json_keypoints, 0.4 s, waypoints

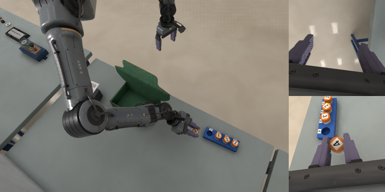R 477 -503 99, 73 -30 -61, -37 -93 0, 29. L 391 -30 208, 0 -4 -100, -81 -59 2, 94. Base. Camera 282 -748 932, -3 48 -87, 100 -6 -7
{"right": {"points": [388.9, -467.1, 172.8, 485.8, -480.0, 99.1, 467.5, -525.3, 99.1]}, "left": {"points": [391.8, -25.6, 328.3, 345.2, -63.3, 209.8, 437.4, 3.7, 207.0]}, "base": [0.0, 0.0, 0.000]}

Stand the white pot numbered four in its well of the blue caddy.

{"right": {"points": [414.7, -433.2, 171.9, 510.4, -450.1, 97.8, 491.4, -492.9, 97.8]}, "left": {"points": [391.8, -25.6, 328.3, 345.1, -63.4, 209.8, 437.3, 3.7, 207.0]}, "base": [-0.1, -0.1, 0.000]}
